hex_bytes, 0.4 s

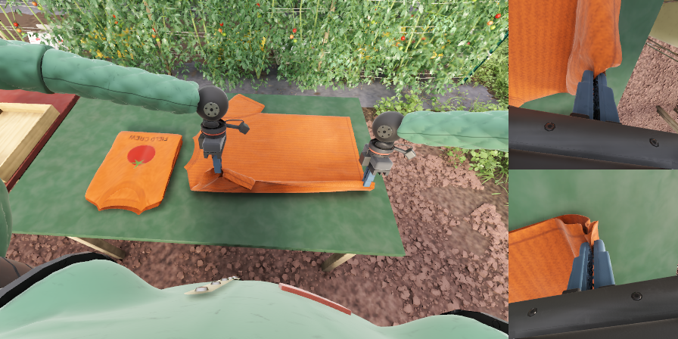R 382 666 390, -1 95 -32, -5 -32 -95, 4. L -114 585 395, -2 95 -32, -5 -33 -94, 3. Base. Head 8 56. Camera 740, 0 83 55, 100 0 0

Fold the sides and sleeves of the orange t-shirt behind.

7FB7227976807EE7FBFDE8005596EF692809802FF5800800800800800
